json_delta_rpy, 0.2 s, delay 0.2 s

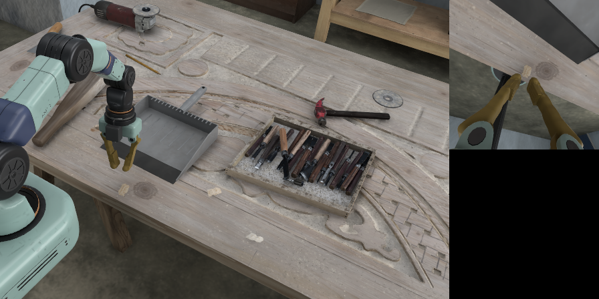R 377 53 723, -19 -6 -98, 28 -96 1, 14. Camera -173 -496 1488, 65 33 -68, 50 -86 7

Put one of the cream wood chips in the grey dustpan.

{"arm": {"position": {"x": 0.8, "y": 1.5, "z": -2.9}}}
